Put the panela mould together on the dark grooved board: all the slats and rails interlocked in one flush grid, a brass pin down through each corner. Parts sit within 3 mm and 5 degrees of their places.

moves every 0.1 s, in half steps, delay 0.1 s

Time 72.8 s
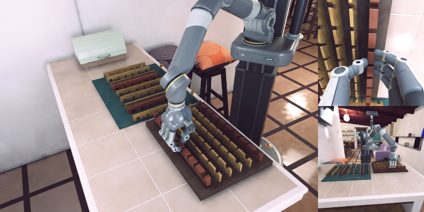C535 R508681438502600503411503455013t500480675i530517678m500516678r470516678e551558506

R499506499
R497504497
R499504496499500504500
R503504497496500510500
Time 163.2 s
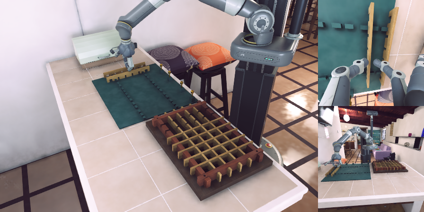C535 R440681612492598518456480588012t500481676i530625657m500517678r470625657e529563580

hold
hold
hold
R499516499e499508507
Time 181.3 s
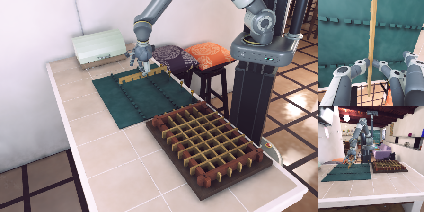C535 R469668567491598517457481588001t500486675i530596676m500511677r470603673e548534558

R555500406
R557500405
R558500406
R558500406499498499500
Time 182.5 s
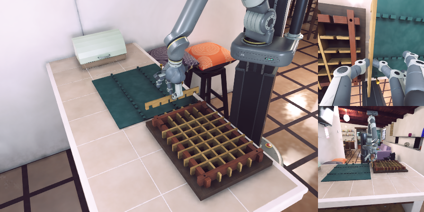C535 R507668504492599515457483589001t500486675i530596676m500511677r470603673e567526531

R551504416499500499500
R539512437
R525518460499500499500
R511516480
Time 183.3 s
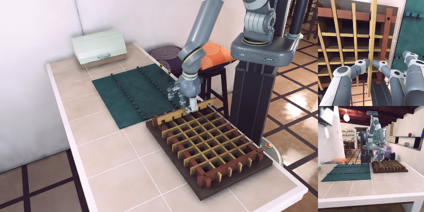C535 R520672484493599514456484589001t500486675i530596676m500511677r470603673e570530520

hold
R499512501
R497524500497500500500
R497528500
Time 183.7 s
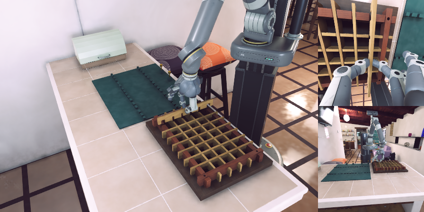C535 R519673484493599514456485589001t500486675i530596676m500511677r470603673e570530520

R499526501
R500520500e487512496
R501518501
R499512501
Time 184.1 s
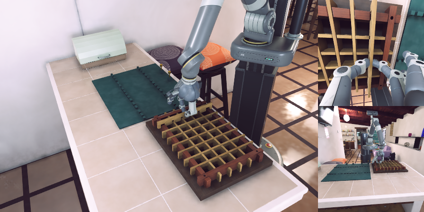C535 R519678484493599513456486589001t500486675i530596676m500511677r470603673e567533519

R499508499
R500504500
R503506503
R501512501
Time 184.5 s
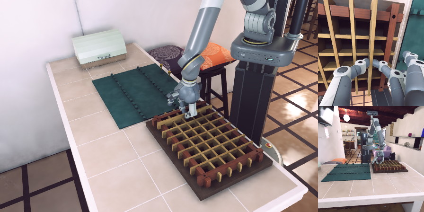C535 R519680484493599513456486589001t500486675i530596676m500511677r470603673e566534518

R500518500
R499518499
R499518499
R500510500
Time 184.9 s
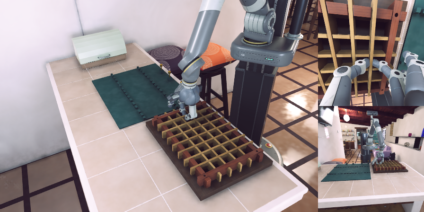C535 R519684484493599513456486589001t500486675i530596676m500511677r470603673e565536516

hold
hold
Rt500509496m500486494r500503498
Rt500499500m500499500r500501500
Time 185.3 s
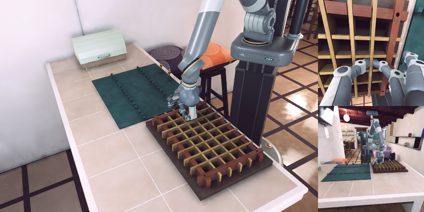C535 R519684484493599513456486589001t500486675i530596676m500511677r470603673e565536516

Rt500498500m500501500
Rt500497500m500502500
Rt500496500m500503500
Rt500496500i500502499m500504500
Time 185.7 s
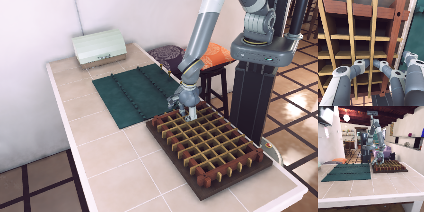C535 R519685484493599513456486589006t500484675i530596676m500514678r470603673e565536516

R500500500t500496500i500504498r500501499
hold
Rt500496501r500501500
Rr500499501
R501494499t500496501
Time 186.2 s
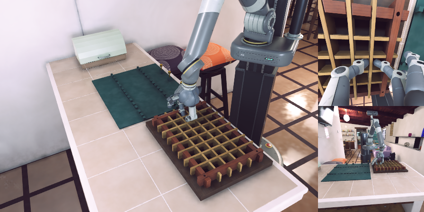C535 R519685484493599513456486589012t500482675i530599674m500517678r470604672e565536516

R501482499r500501500
R499466504t500493501i500512493m500503500r500511492
R497450514t500497500i500516490m500504500r500510493
R493450535t500498500i500516489r500515489
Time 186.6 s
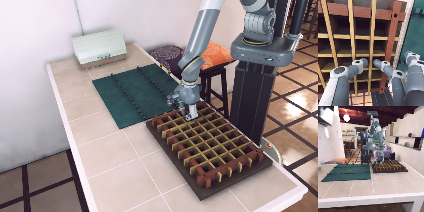C535 R519681484493599513456486589016t500478675i530601673m500518678r470606672e566534518

R487462565i500514489
R481480591i500511492r500509493
R479492602499500499500i500508494r500505496
R479498605r500506495e487484560
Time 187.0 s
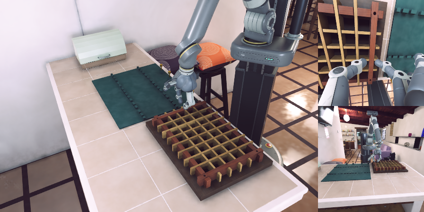C535 R516672497493599513456486589021t500476675i530620660m500521678r470619662e569527527

R479500605499500499500i500501499e485486558
R479502605499500499500
R479500605499500499500
R479500605i500503497r500502498
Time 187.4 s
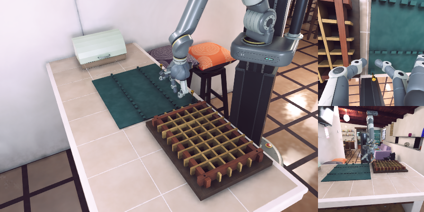C535 R511672521494599511456488589021t500476675i530623659m500521678r470623659e567523540

R480500606
R479500605499500499500
R479498605r500503497
R480498606r500503497
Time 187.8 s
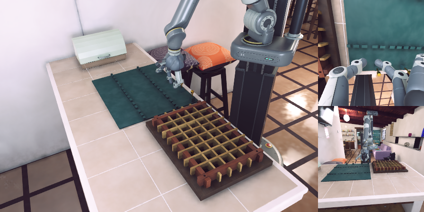C535 R507672544495599510455489589021t500476675i530622659m500521678r470622659e564522551

R480500606499502499500
R479500605e488506561
R477500606
R479500605500500500500
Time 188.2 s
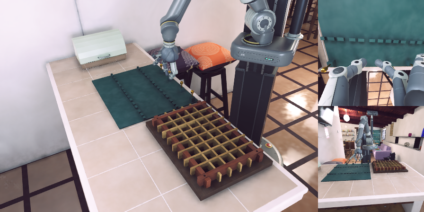C535 R502672567496600508456491589021t500476675i530622659m500521678r470622659e562523564

R480500603
R479500605499500499500
R477500606
R480500603
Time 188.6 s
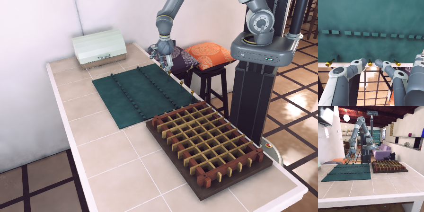C535 R497672590497600507456492589021t500476675i530622659m500521678r470622659e560525576

R481500599499500501500
R483504584e494520552
R488510561e492520540
R493510535
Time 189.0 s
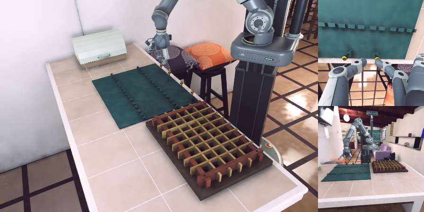C535 R493673612497600506456493589021t500476675i530622659m500521678r470622659e558530588

R497508511
hold
hold
R500500500
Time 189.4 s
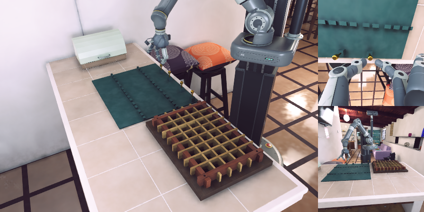C535 R492675616497600506456493589021t500476675i530622659m500521678r470622659e557532591

hold
hold
R499518499
R496532499499502499500
R496532499
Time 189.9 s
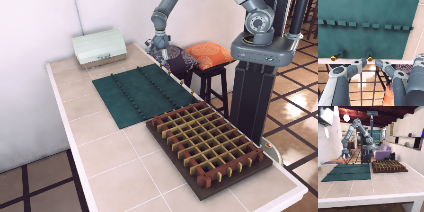C535 R492678616497600506456493590021t500476675i530622659m500521678r470622659e554534592

R499520499500500500500
R501508499
hold
hold
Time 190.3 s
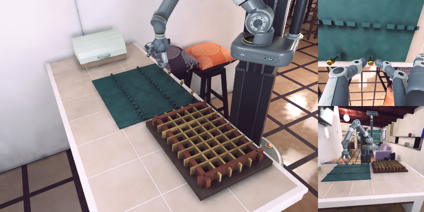C535 R492681616497600506456493590021t500476675i530622659m500521678r470622659e553535592

Rt500504500i500502498m500496500r500503497
hold
Rm500496500
Rt500504500i500503497m500496500r500503497
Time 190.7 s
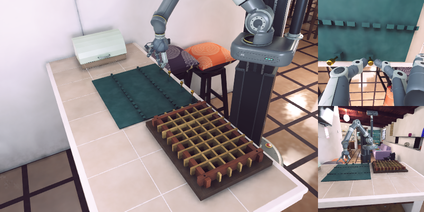C535 R492681616497600506456493590015t500479675i530621660m500518678r470622660e553535592

Rt500504500m500496500
Rt500499500m500499500
Rt500502499i500503498m500495498r500502498
Rt500506497i500499501m500489495r500499501
Rt500509496i500494504m500486494r500495504
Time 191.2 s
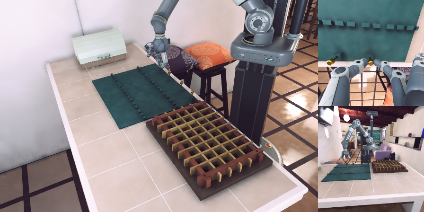C535 R492681616497600506456493590013t500480676i530621660m500517678r470621660e553535592

Rt500509497i500492506r500492506
R500494500i500492506r500492506
R500482500i500492505r500492506
R501462499i500492505r500492505
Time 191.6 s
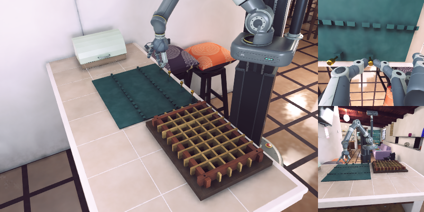C535 R492680616497600506456493590010t500481675i530615665m500515677r470614666e553535592

R503440497i500492505r500494504
R508430483i500492505r500498501
R519436460i500492505r500497502
R530454435i500492504
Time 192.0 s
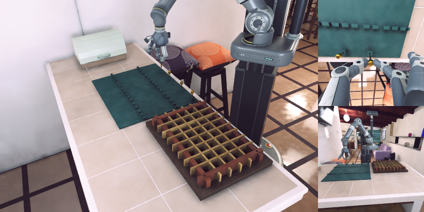C535 R492669615497600506456493590010t500481675i530606671m500515677r470606671e559528588

R539474415
R544490403i500495502e533470457
R544496400501500499500i500496502e531474460
R545500402
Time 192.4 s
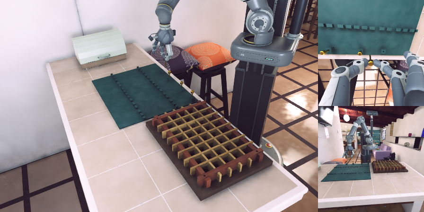C535 R500662597497600506456493590010t500481675i530597675m500515677r470604673e568520579

R545500402500500500500
R544500400
R544500400
R545500402
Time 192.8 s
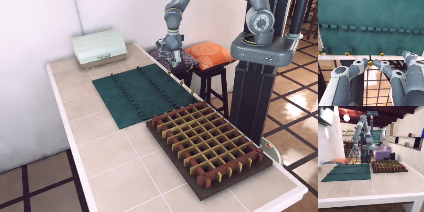C535 R510662575496600507456492589010t500481675i530595676m500515677r470604673e574516569

R545500402
R544500403
R544500400500500500500
R544500400
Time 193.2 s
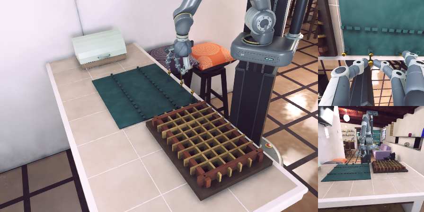C535 R520662554496600507456492589010t500481675i530594677m500515677r470604673e580513560

R545500402
R546500405e510500476
R544500403
R543500405
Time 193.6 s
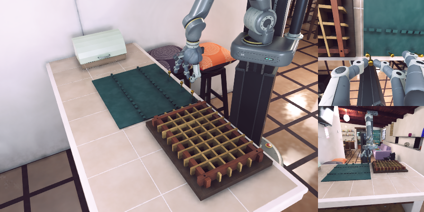C535 R530662532496600508456491589010t500481675i530594677m500515677r470603673e584513553

R541502406
R534506425500500500500
R522514449
R511516472
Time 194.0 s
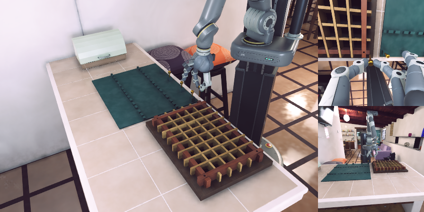C535 R540663511496600509456490589010t500481675i530594677m500515677r470603673e584514544

R504512490
hold
hold
R500500500
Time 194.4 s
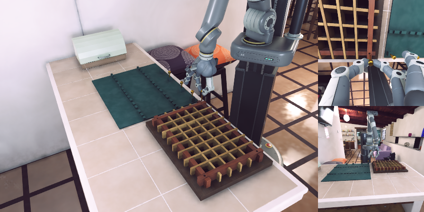C535 R541665509496600508456491589010t500481675i530594677m500515677r470603673e582515543

hold
hold
hold
R499506499
R496512496
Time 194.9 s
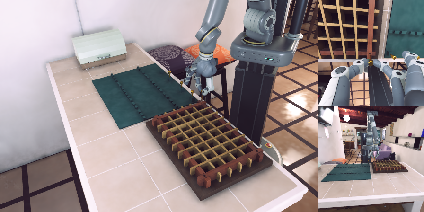C535 R541665509496600508456491589010t500481675i530594677m500515677r470603673e582515543

R497516497
R500516500
hold
R500502500
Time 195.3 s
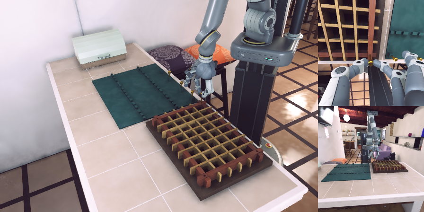C535 R540669508496600508456491589010t500481675i530594677m500515677r470603673e580516541

hold
hold
R500514500
R500528500
R500536500
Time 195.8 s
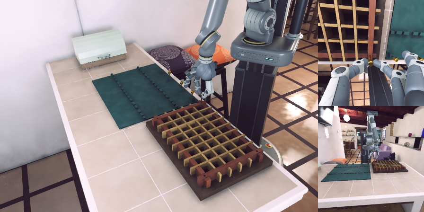C535 R540670508496600508456491589010t500481675i530594677m500515677r470603673e579517540

R500534500
R501528501
R500522500e483512492
R500514500
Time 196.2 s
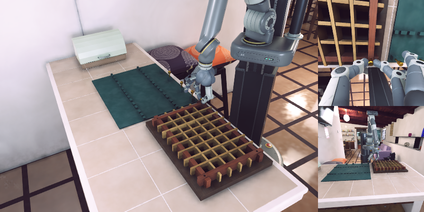C535 R540677508496600508456491589010t500481675i530594677m500515677r470603673e574521536

R499508501t500506498m500491497
Rt500502500m500497499
Rt500499500m500501500
Rt500497501m500501500
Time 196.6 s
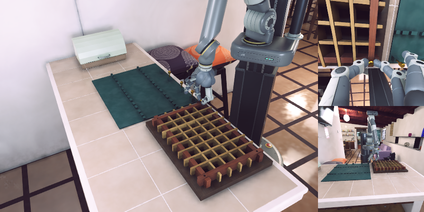C535 R540679508496600507456492589011t500482675i530594677m500516677r470603673e572521536

Rt500495501m500502500
Rt500494501m500503499
Rt500493501
Rt500492502
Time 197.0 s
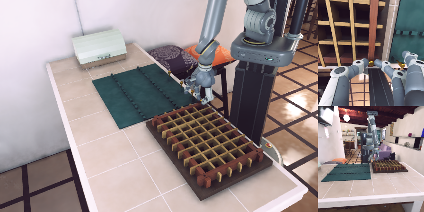C535 R540679508496600507456492589014t500481674i530594677m500519678r470603673e572521536

R500504500t500492502m500501500
R500492500t500491502
R500480500t500493503i500530480m500502501r500521484
R496472510t500501501i500529482m500498500r500520485
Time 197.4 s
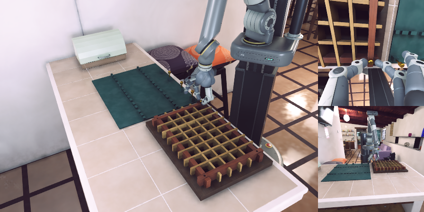C535 R540678508496600508456491589021t500476675i530594677m500521677r470603673e573521536

R490470524t500507499i500519488m500492498r500511492
R478480551t500501500i500510492m500499500r500508493
R466490575t500504499i500502499m500495499r500501499
R460496592t500499501i500505496m500505502r500505496
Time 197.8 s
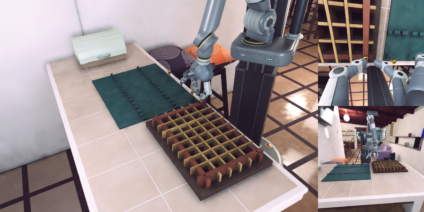C535 R538673514496600508456491589016t500477675i530620661m500517676r470620661e576518542

R457498601
R457500601500500500500
R457500601e481502554
R456500602500500500500e481504557
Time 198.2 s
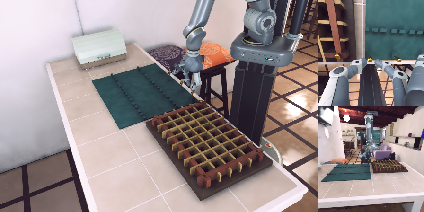C535 R529672535496600507456492589021t500477676i530624657m500521678r470625657e574517552

R456500602
R457500601500500500500
R457500601
R456500602
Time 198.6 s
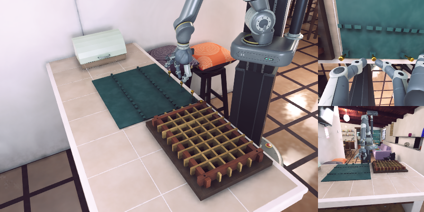C535 R519672558497600507456493589022t500476676i530625657m500522678r470625657e570518564

R457500601500500500500
R459500597
R461502591
R468506573
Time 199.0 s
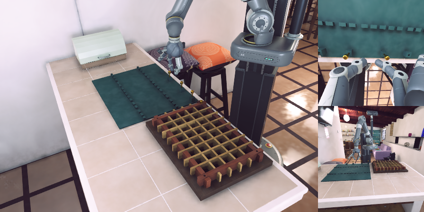C535 R509672580497600506456493589022t500476676i530625657m500522678r470625657e566521575

R478510548
R490510521
R497506506
R500502500
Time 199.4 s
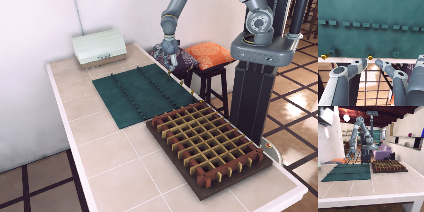C535 R504674592497600506456493589022t500476676i530625657m500522678r470625657e563524581

R501500499500500500500
hold
R500500500
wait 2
R499518499e487510507
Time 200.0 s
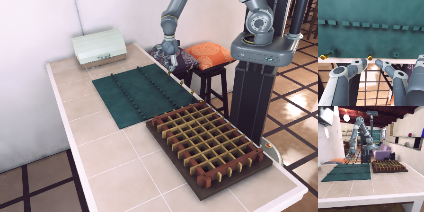C535 R504675592497600506456493589022t500476676i530625657m500522678r470625657e563524581

R496534499e476520510
R496532499
R499518499
R501508499
